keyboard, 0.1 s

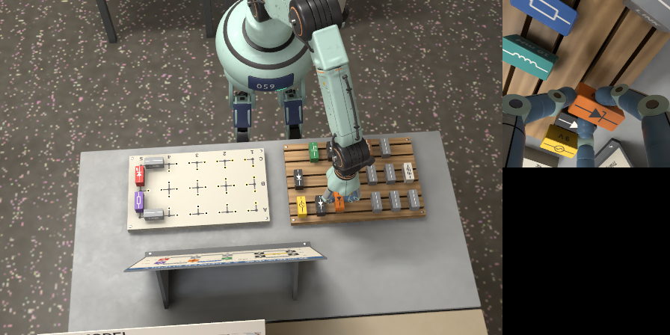R 236 1623 763, 0 100 0, 6 0 -100, 25, tips 0 -20 145, 17 9 145, -18 10 145. Base. Camera 2478, -1 89 46, 100 1 0

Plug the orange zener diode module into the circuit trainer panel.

> a22 r11 x15
